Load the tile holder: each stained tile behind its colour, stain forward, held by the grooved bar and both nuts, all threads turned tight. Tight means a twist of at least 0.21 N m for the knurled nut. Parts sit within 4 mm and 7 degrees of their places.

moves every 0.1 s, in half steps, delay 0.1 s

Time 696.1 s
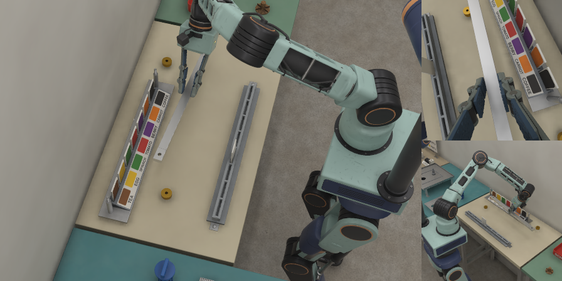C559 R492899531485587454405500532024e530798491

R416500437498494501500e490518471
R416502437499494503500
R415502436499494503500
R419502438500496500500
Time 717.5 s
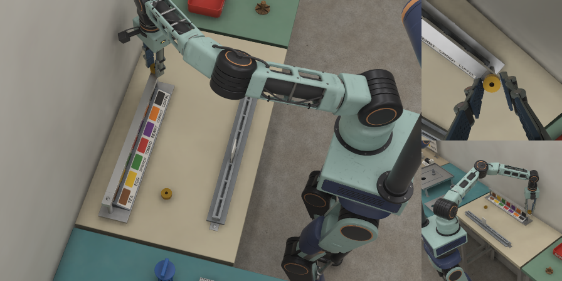C559 R469905555500600501435500576038e520820486

R501500502500494500500
R500500500500458500500
R500500500500418500500
R500500500500402500500e505486504
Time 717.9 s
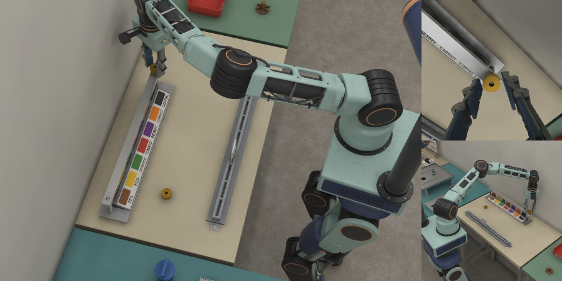C559 R469905555500600501426500567039e521820486

R500500500500400500500
R500502500500396500500e504486507
R500500500500398500500
R500498500500400500500
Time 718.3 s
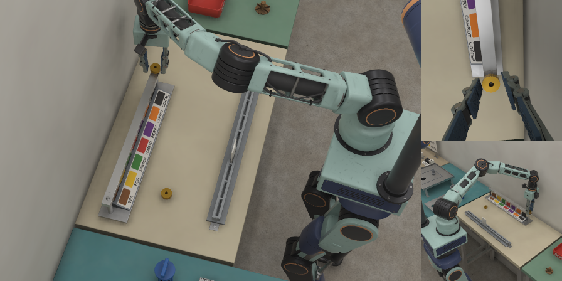C559 R469905555500600501400500497039e522816487

R502500499499398498500e506484510
R500500500499398498500
R500500500500398500500e505486509
R500498500500398500500
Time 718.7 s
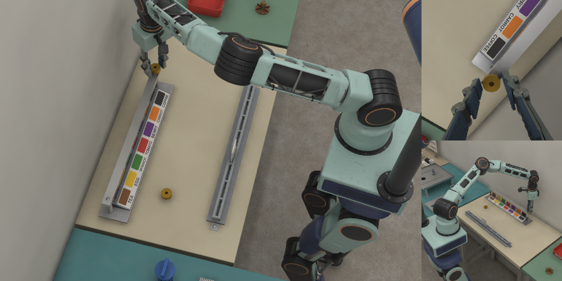C559 R469905555500600501429501429039e523812490

R500500500500398500500
R500500500499398498500e507484517
R500500500499398498500
R500500500500400500500e507486512
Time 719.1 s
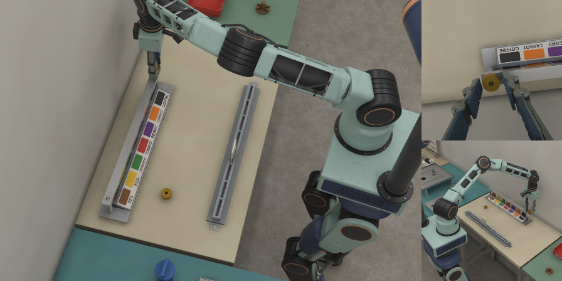C559 R469905556500600501499501400039e525808493

R500500500498398501500
R502500499500396500500
R500500500500398500500e508484514
R499500498500398500500
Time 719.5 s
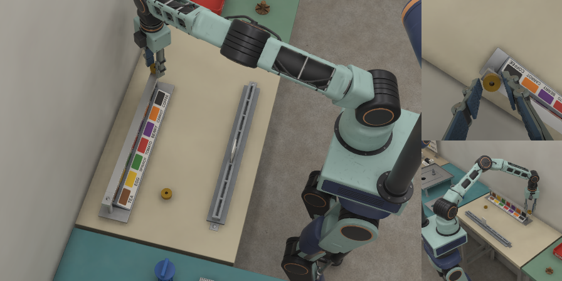C559 R469905556500600501568501427039e527805496

R500500500500406500500
R500500500500442500500
R500500500500478500500
hold
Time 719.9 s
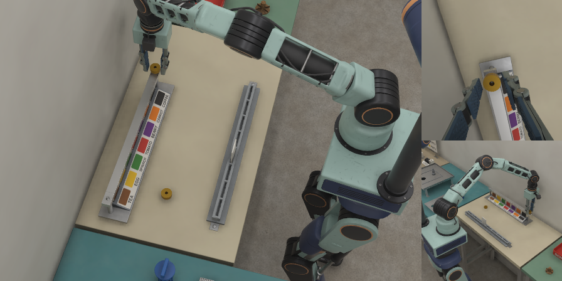C559 R469905556500600501598501482039e528802499

hold
R500500500500502500461
hold
hold
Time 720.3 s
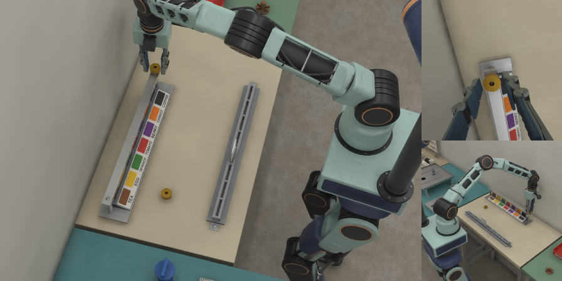C559 R469905556500600501599500483036e528802500

hold
hold
hold
R500500500500506500500
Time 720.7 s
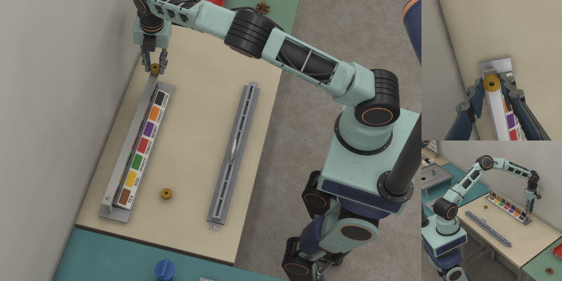C559 R469905556500600501599500483029e528802499

R500500500500542500500e494510490
R500500500500582500500
R500500500500598500500
R500500500500600500500e489518481
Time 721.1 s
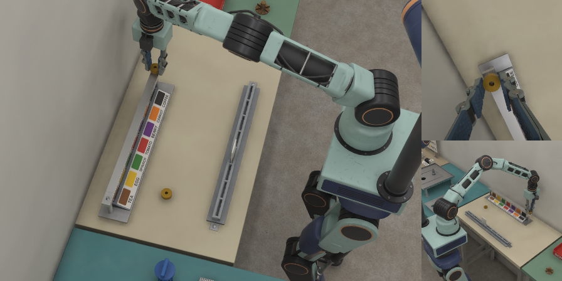C559 R469905556500600501588500453029e527803498

R500500500500602500500
R500500500500604500500
R500500500500602500500e491520480
R500500500502602499500
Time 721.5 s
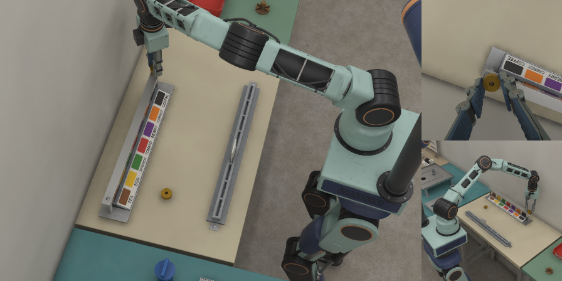C559 R469905556500600500532500405029e525807494

R500500500502602499500
R500500500500602500500
R500500500501602502500e493516483
R499498498503604501500
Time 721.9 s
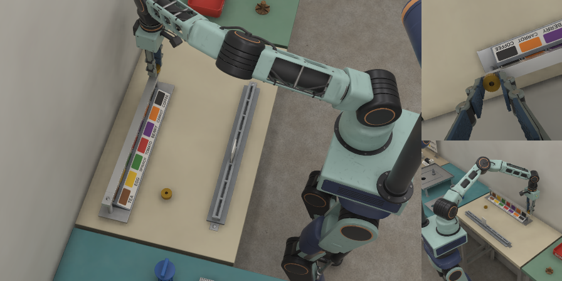C559 R469905556500600500458500409029e524811491

R499498498502602499500
R499498498500602500500e492520491
R499498498500602500500
R499498498500602500500
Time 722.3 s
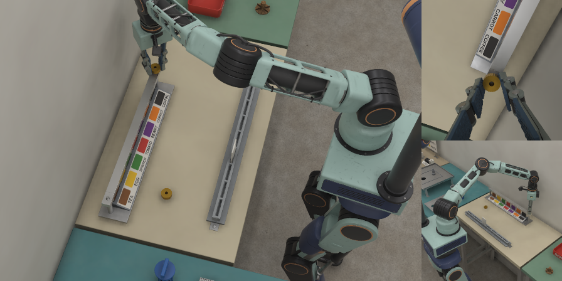C559 R469905556500600501406500465029e522815488

R499498498500602500500e494518490
R497498499500600500500
R497498499500602500500
R497498499500596500500e496516493
